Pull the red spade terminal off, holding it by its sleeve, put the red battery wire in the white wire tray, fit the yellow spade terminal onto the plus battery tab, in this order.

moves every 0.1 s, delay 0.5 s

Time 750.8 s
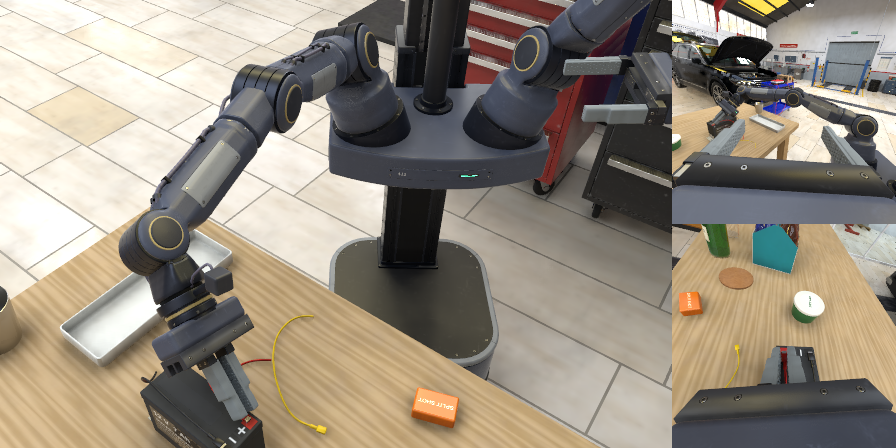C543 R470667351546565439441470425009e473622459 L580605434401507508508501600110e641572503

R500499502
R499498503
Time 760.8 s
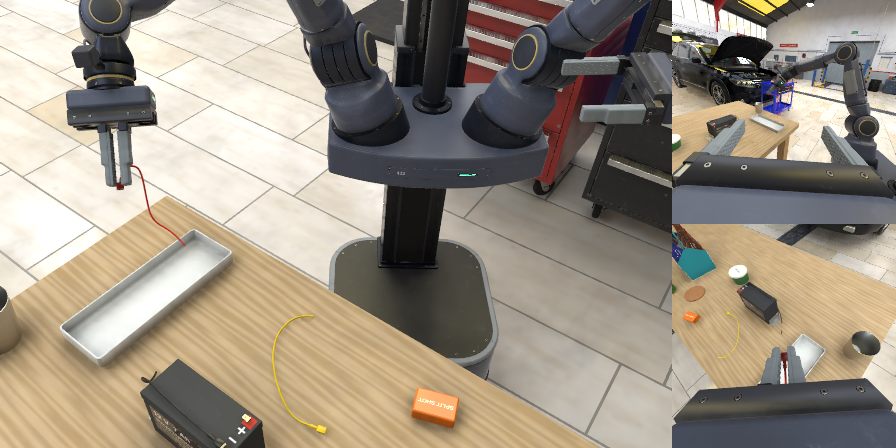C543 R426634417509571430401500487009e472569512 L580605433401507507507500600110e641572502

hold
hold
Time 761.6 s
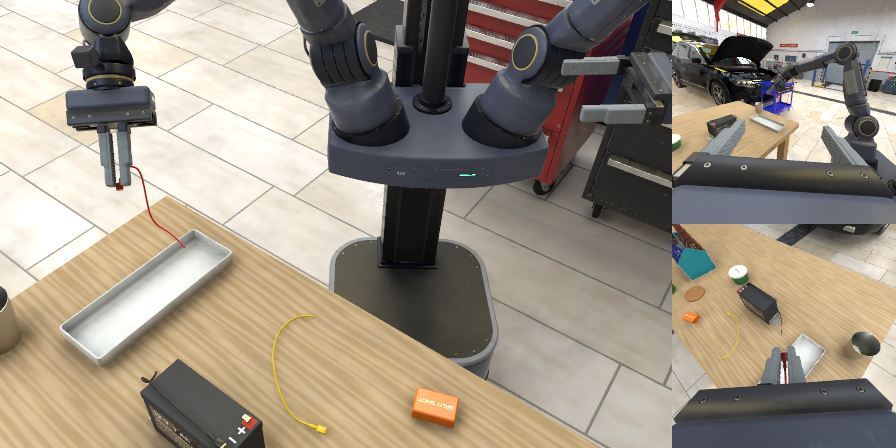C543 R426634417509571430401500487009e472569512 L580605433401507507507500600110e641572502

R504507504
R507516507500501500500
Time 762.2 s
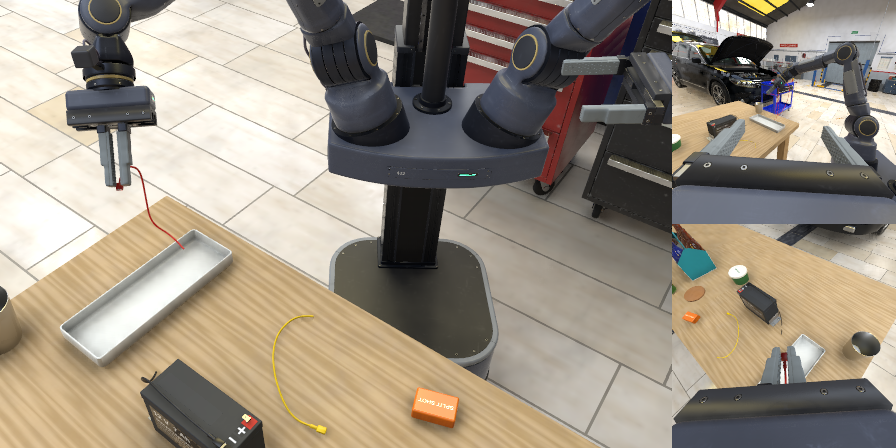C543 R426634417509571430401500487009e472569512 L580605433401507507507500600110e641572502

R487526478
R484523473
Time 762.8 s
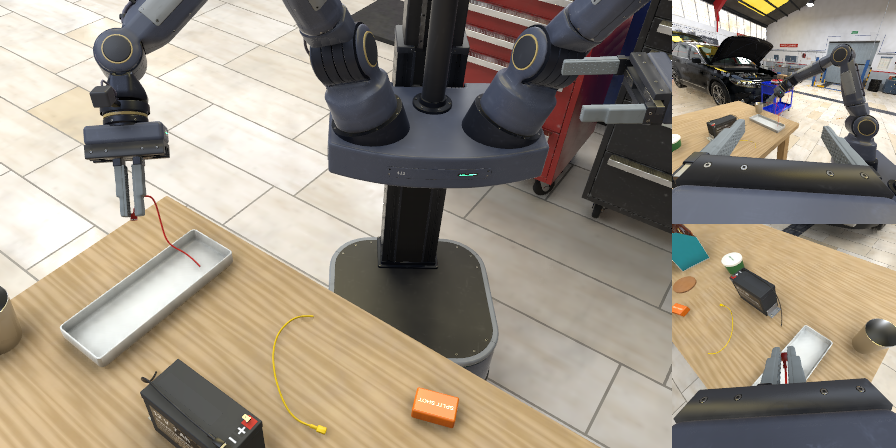C543 R425653414509571430401501488009e469574504 L580605433401507507507500600110e641572502

R489533482
R491533485
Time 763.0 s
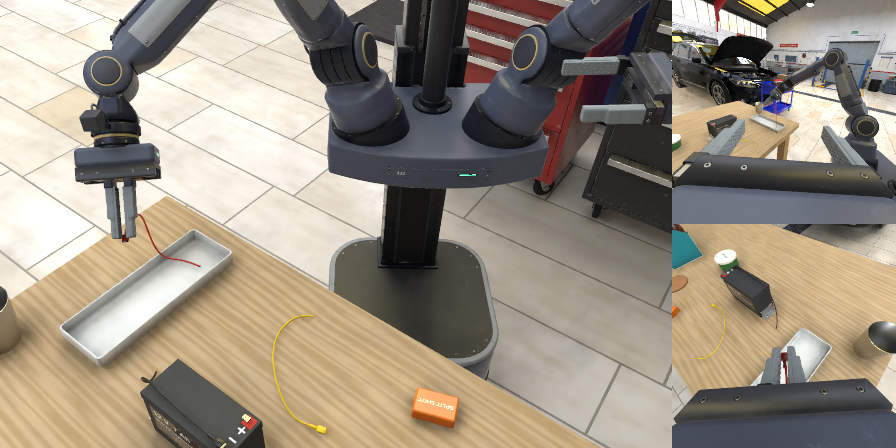C543 R422657409509571430401501488009e466579497 L580605433401507507507500600110e641572502

R493532489
R495528492
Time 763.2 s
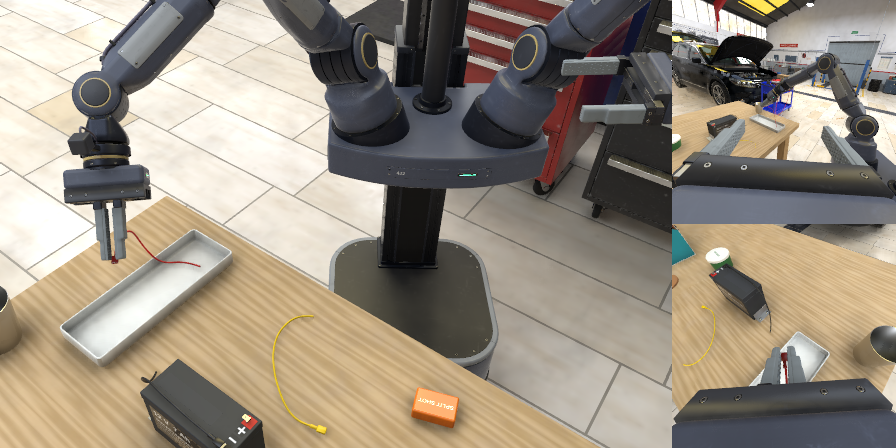C543 R418664402509571430401501488009e463584491 L580605433401507507507500600110e641572502

R497524495
R499520497
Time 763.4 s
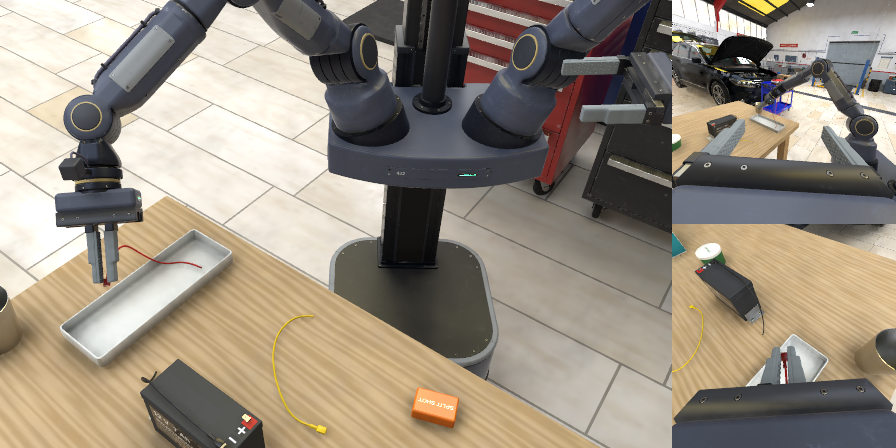C543 R416669399509571430401501488009e460590486 L580605433401507507507500600110e641572502

R499515499
R500513500
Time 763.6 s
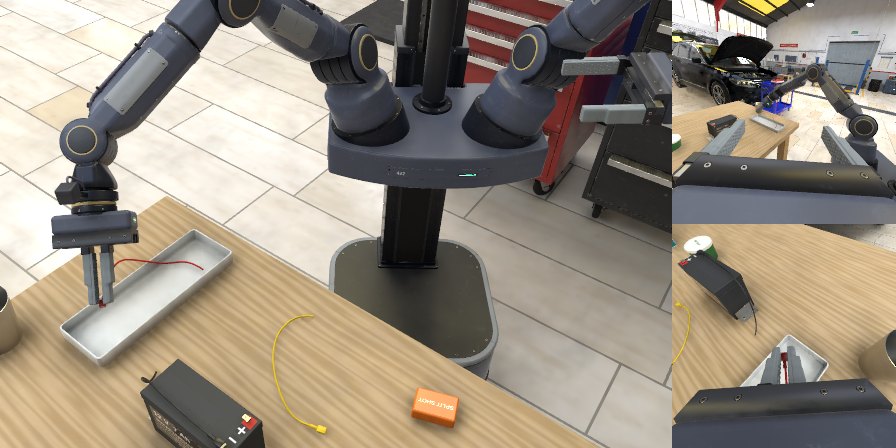C543 R414677396509571430401501488009e458596483 L580605433401507507507500600110e641572502

R500507501
hold
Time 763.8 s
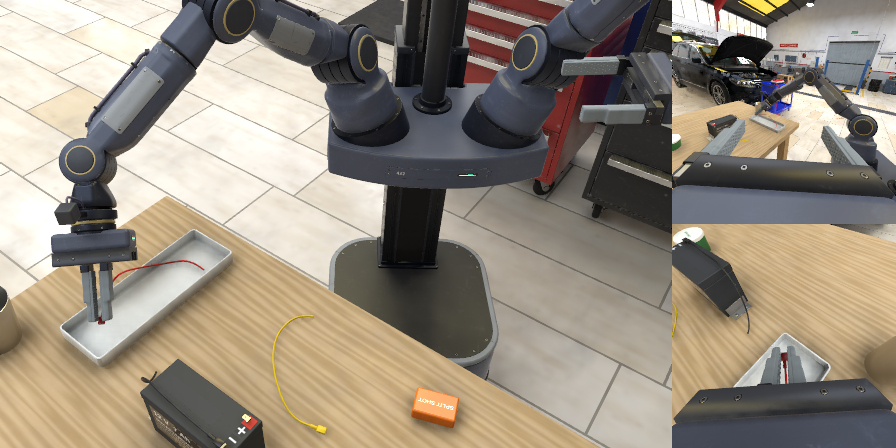C543 R413683394508571430401500488009e456600481 L580605433401507507507500600110e641572502

hold
hold
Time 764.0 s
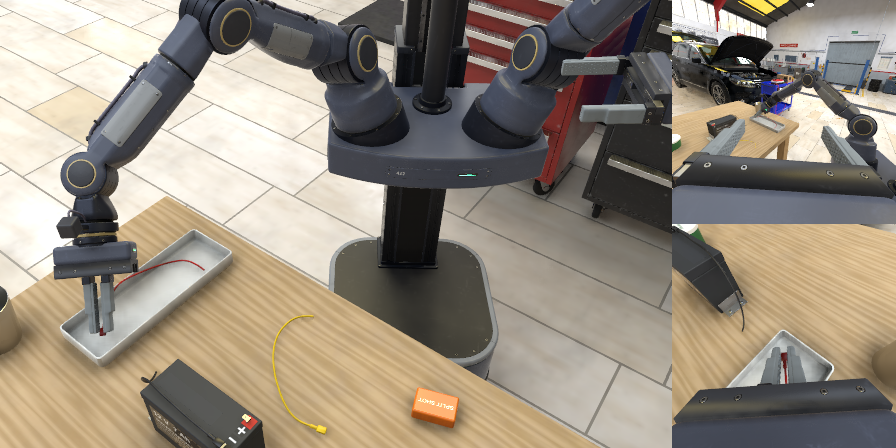C543 R413687393508571430401500488009e455602480 L580605433401507507507500600110e641572502

hold
R501499501500500500515
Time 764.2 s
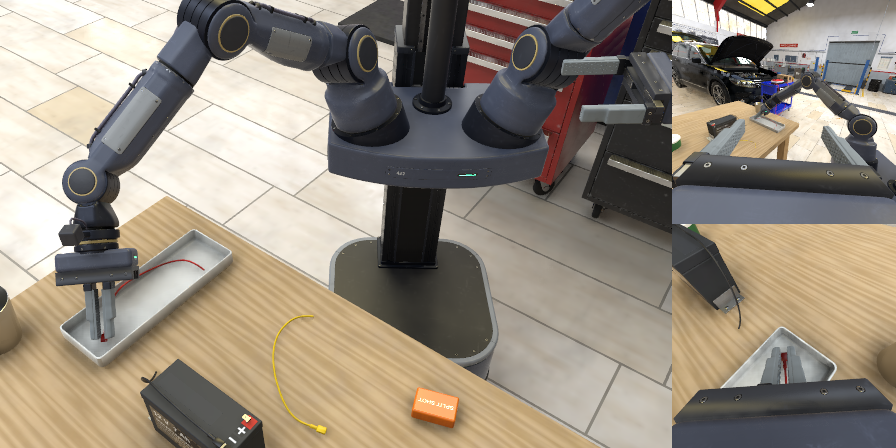C543 R413690393508571430401500489009e454604480 L580605433401507507507500600110e641572502

hold
hold
hold
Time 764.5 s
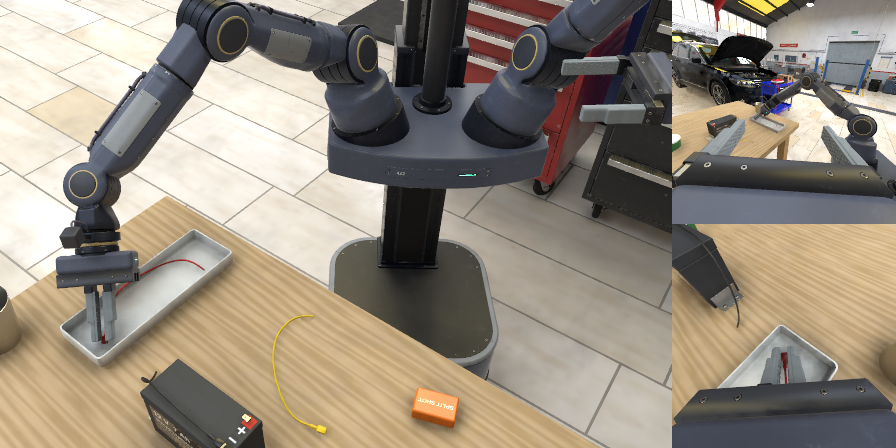C543 R413690393508571430401500489009e454604480 L580605433401507507507500600110e641572502

hold
hold
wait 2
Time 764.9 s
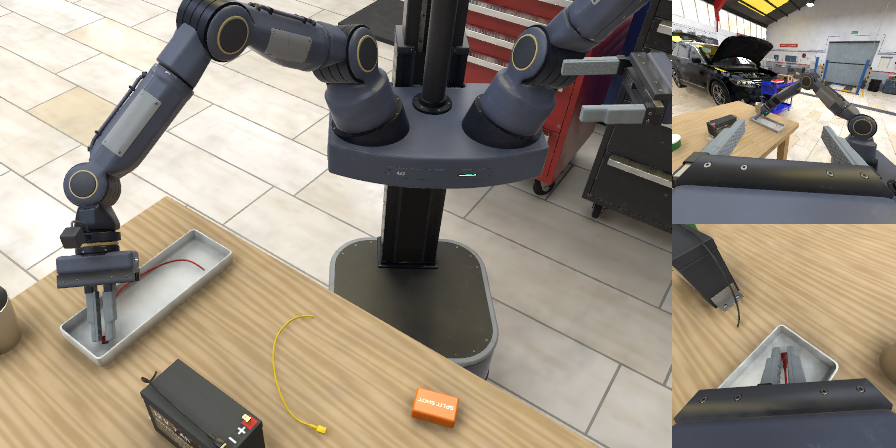C543 R413690393508571430401500489021e454603480 L580605433401507507507500600110e641572502

hold
hold
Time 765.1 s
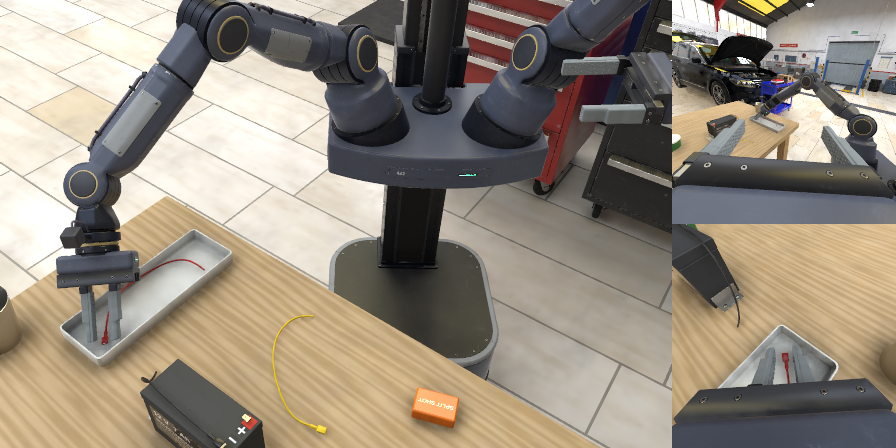C543 R413690393508571430401500489024e454603480 L580605433401507507507500600110e641572502

hold
R502490501
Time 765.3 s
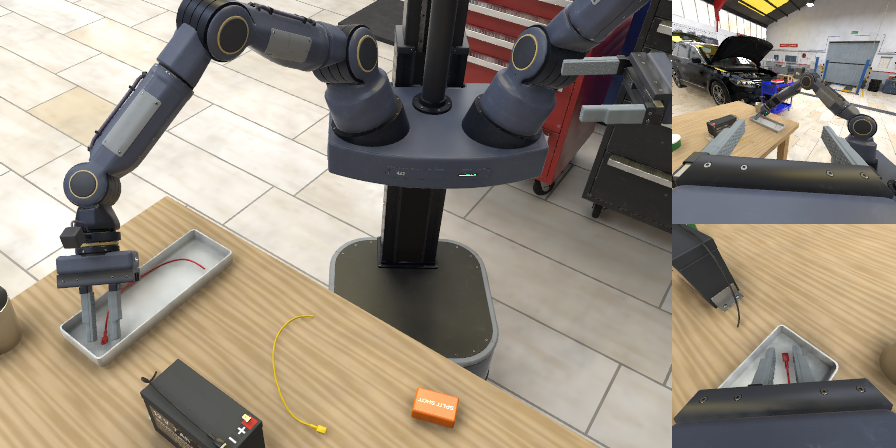C543 R413690393508571430401500489024e454603480 L580605433401507507507500600110e641572502

R503480500
R504465499499498501500
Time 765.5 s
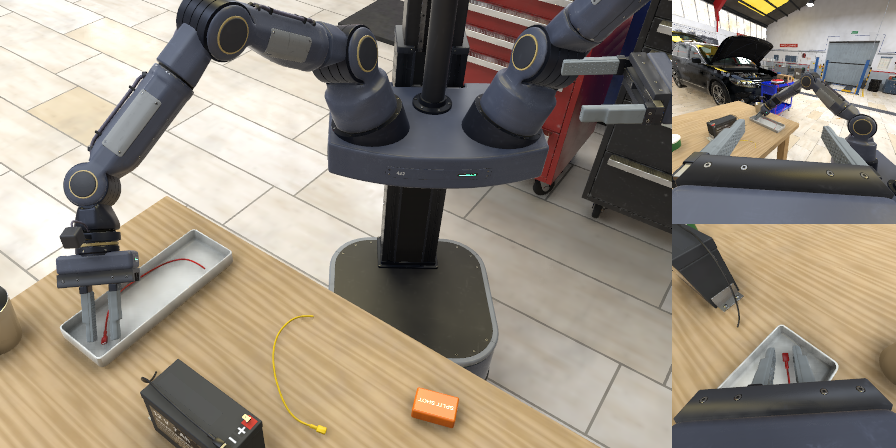C543 R413690393508571430401500489024e454603480 L580605433401507507507500600110e641572502

R506455498499497500500
R510446497500497500500
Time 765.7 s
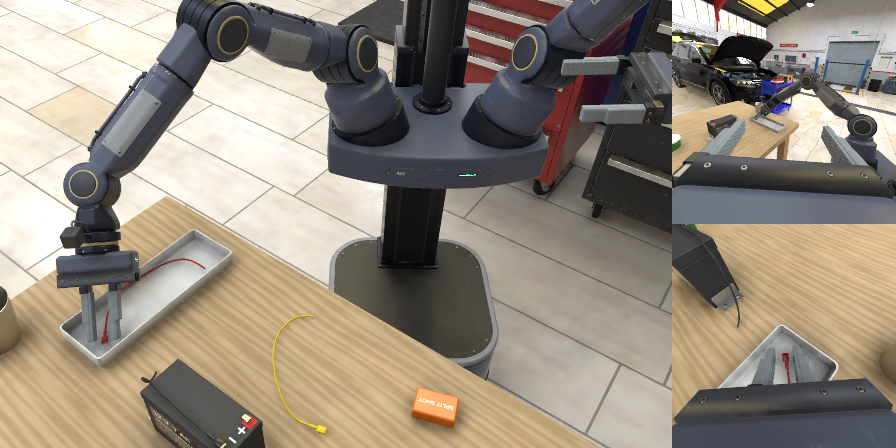C543 R413690393508571430401500489024e454603480 L580605433401507507507500600110e641572502

R517445496500496500500
R532451491499491500500
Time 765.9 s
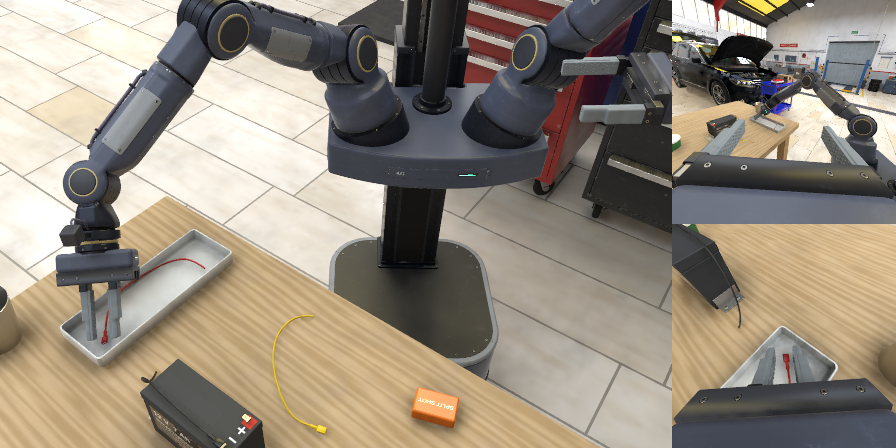C543 R414684393508571430401500488024e456601480 L580605433401507507507500600110e641572502

R546465487498486500500e517487500
R557480483498482500500
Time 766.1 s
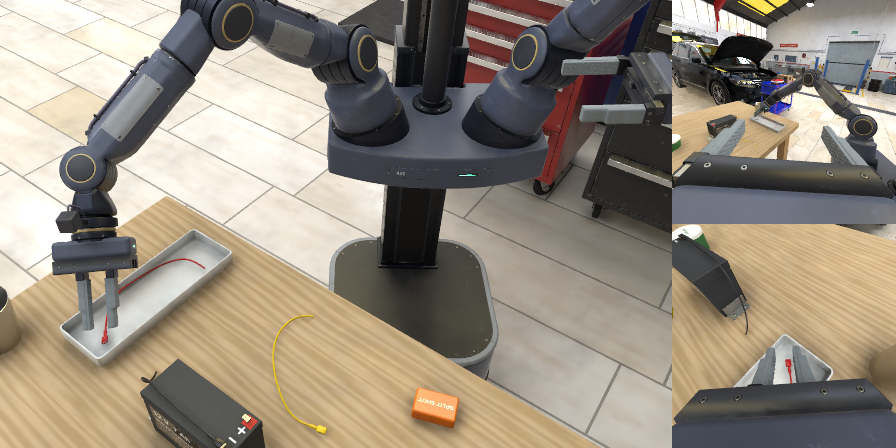C543 R415674393510570429401500486024e458597482 L580605433401507507507500600110e641572502

R562492483498482500497
R565499482497482500500
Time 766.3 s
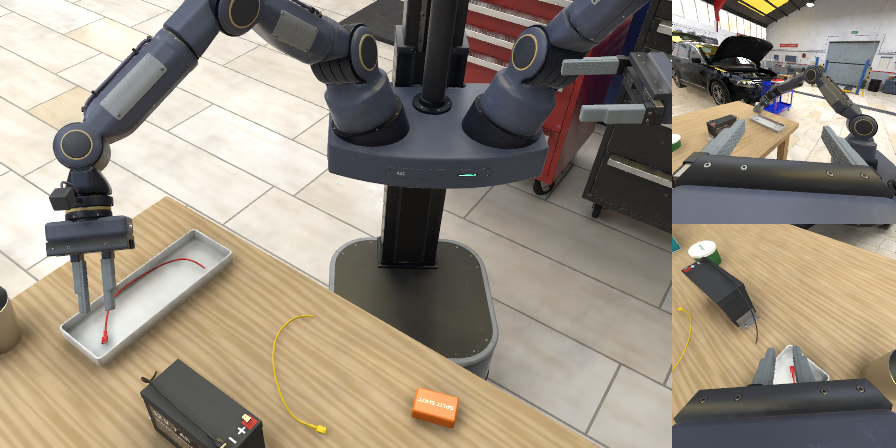C543 R419662391512570430402500483024e461591484 L580605433401507507507500600110e641572502

R565501483497482500500
R564502484498482500500
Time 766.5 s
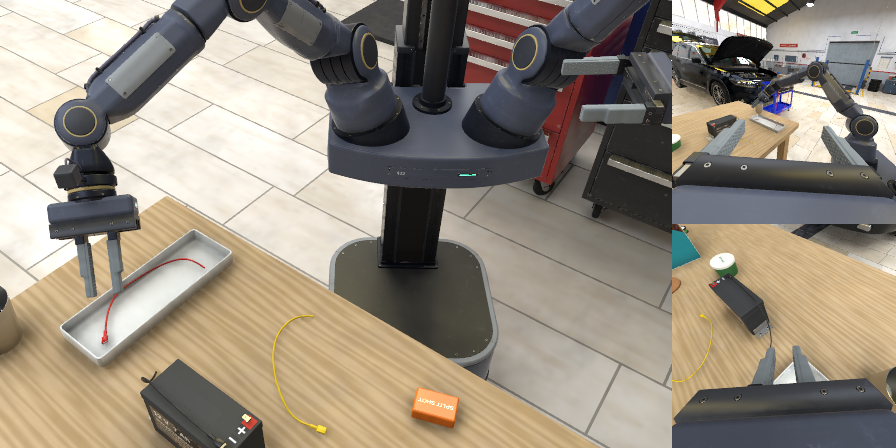C543 R430656388520569431404499471024e465588485 L580605433401507507507500600110e641572502

R562502484498482500500
R560506483497481500500
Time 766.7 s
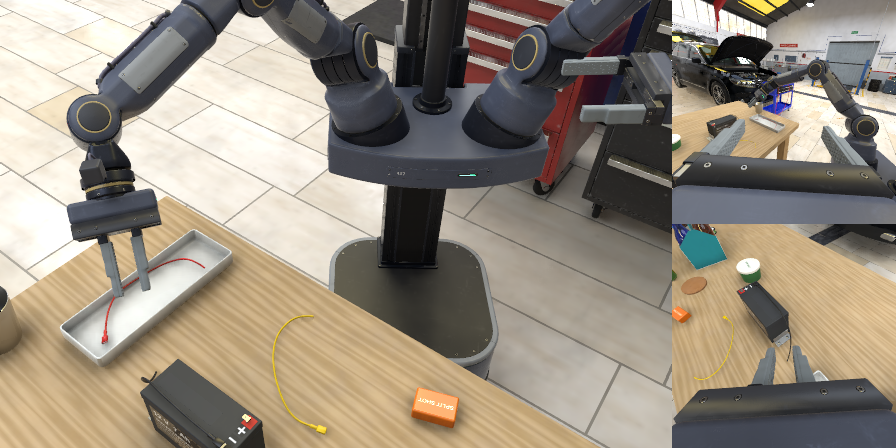C543 R440656385527569432408499462024e468587483 L580605433401507507507500600110e641572502

R555513482497482500500
R542523482498486500500
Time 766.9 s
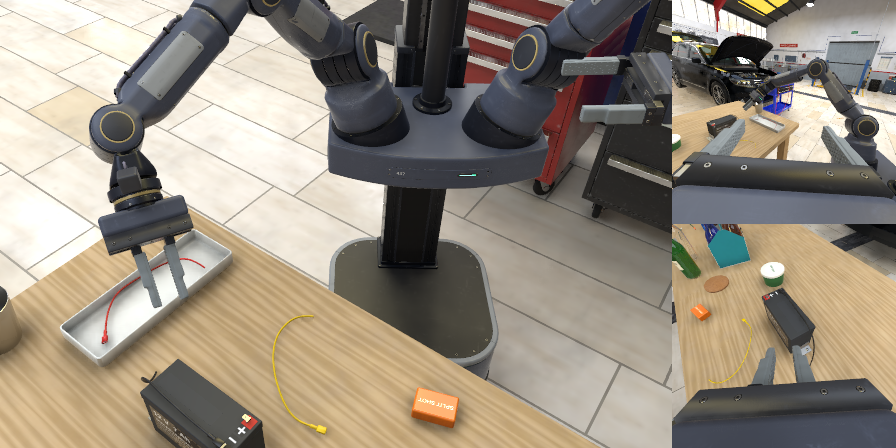C543 R457656380538567436415498447021e470587482 L580605433401507507507500600110e641572502

R532531483499490499500
R519538484499494499500
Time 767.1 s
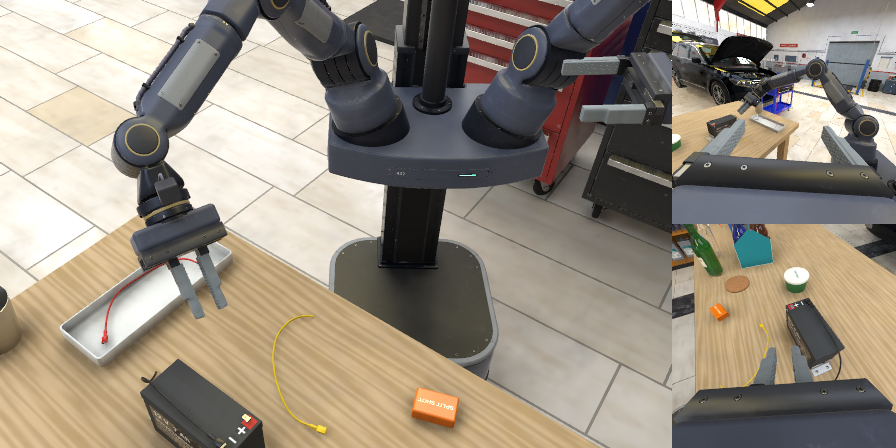C543 R467657377544566440421497439021e473589479 L580605433401507507507500600110e641572502

R510540486499496500500
R505537488499497500500
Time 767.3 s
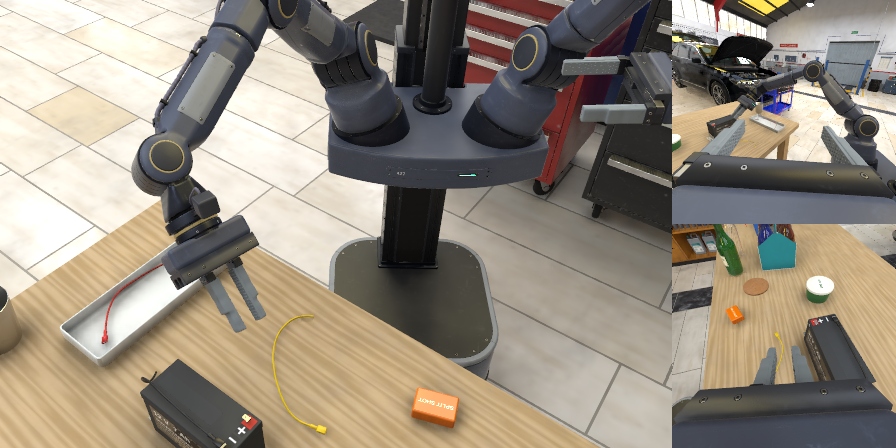C543 R481660372553565446432495427021e475592474 L580605433401507507507500600110e641572502

R503531490499498500500
R501521494499499500500
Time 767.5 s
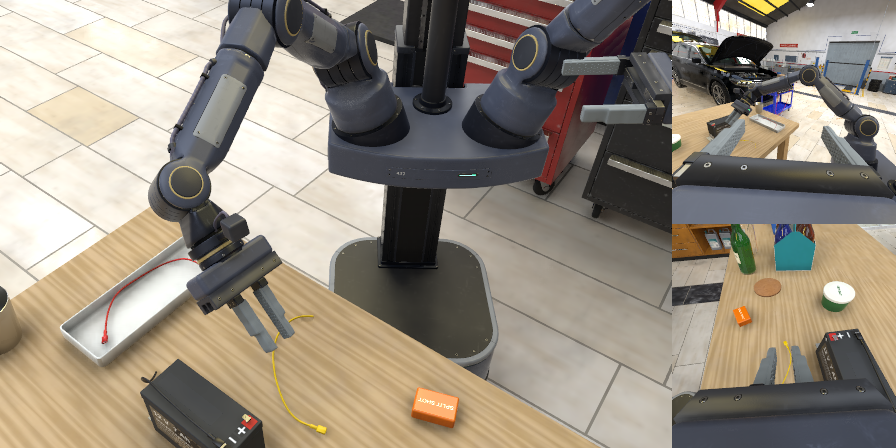C543 R487668369557565450437496423021e476599469 L580605433401507507507500600110e641572502

R501514497
R500506499500500500500
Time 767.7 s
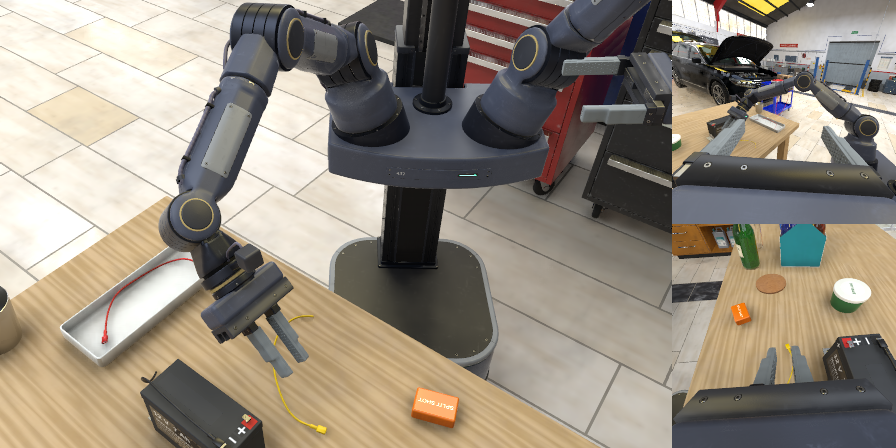C543 R489677365558565451439495421021e476606464 L580605433401507507507500600110e641572502

hold
hold
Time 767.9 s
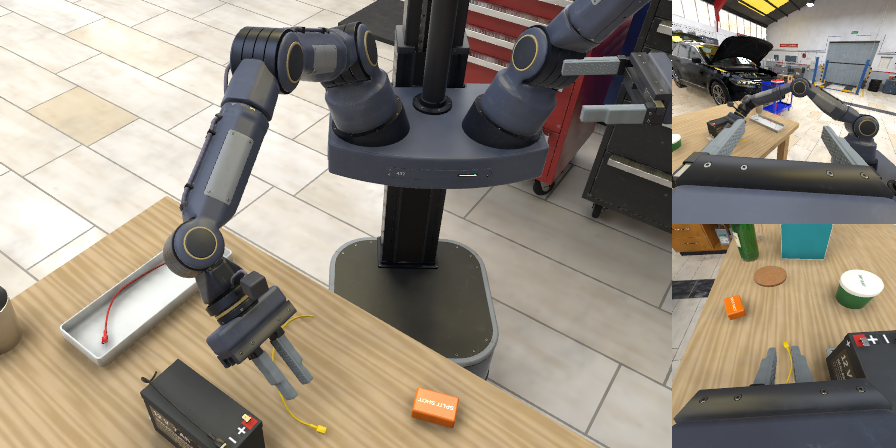C543 R489683363559564451440495420021e475612461 L580605433401507507507500600110e641572502

hold
hold
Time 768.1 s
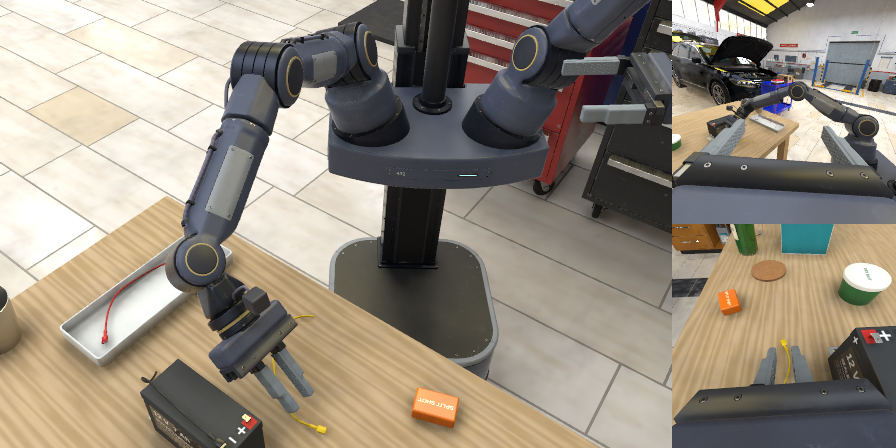C543 R489685363559564451440495420021e475615460 L580605433401507507507500600110e641572502

hold
hold
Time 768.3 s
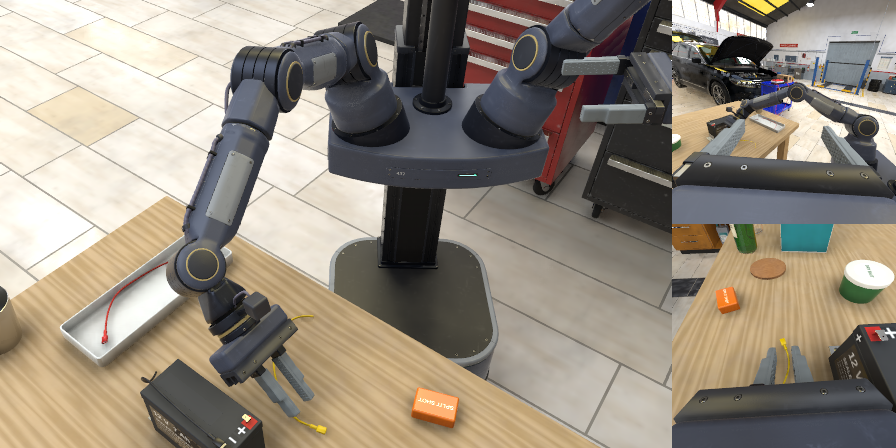C543 R489686363559564452440495420021e475616460 L580605433401507507507500600110e641572502

R506503496
R511507492
R512509491
R508507493
R505507496 L500499502
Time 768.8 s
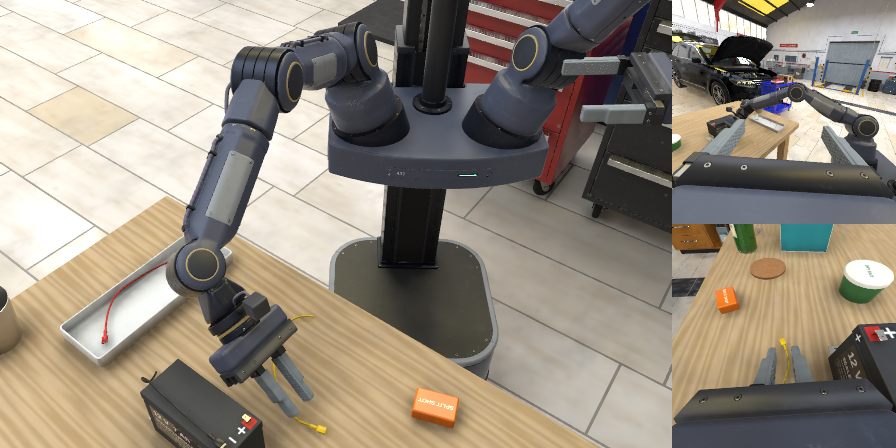C543 R489686362559564452440495420021e475616460 L580605433401507507507500600110e641572502

R503506498
R502503500500501500500
